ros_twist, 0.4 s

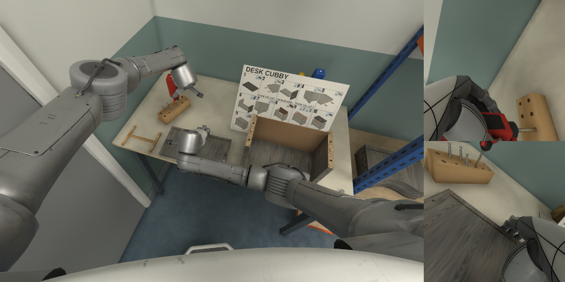R 610 18 806, -3 1 -100, 94 -35 -3, 104, tips 6 -37 116, 25 137 118, 6 136 118, -12 136 116. L 840 96 943, 16 49 -86, -96 27 -2, 35, tips 14 -24 134, 24 -75 135, 6 -75 135, -12 -75 131. Base. Head -5 56. Camera 128 -6 1574, 55 -5 -83, -9 -100 0

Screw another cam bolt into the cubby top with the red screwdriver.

right_twist: {linear: {x: 0.000, y: 0.000, z: 0.000}, angular: {x: 0.00, y: 0.00, z: 0.00}}
right_gripper: {position: 0.104}
right_thumb: {thumb_x: 0.000, thumb_y: 0.000, thumb_z: 0.000}
right_index: {index_x: 0.000, index_y: 0.000, index_z: 0.000}
right_middle: {middle_x: 0.000, middle_y: 0.000, middle_z: 0.000}
right_ring: {ring_x: 0.000, ring_y: 0.000, ring_z: 0.000}
left_twist: {linear: {x: -0.002, y: -0.001, z: 0.058}, angular: {x: 0.00, y: -0.01, z: 0.00}}
left_gripper: {position: 0.020}
left_thumb: {thumb_x: -0.002, thumb_y: 0.001, thumb_z: 0.001}
left_index: {index_x: 0.000, index_y: 0.000, index_z: 0.000}
left_middle: {middle_x: 0.001, middle_y: -0.003, middle_z: 0.002}
left_ring: {ring_x: 0.000, ring_y: 0.000, ring_z: 0.000}
cmd_vel: {linear: {x: 0.000, y: 0.000}, angular: {z: 0.000}}
head: {pan: 0.00, tilt: 0.00}
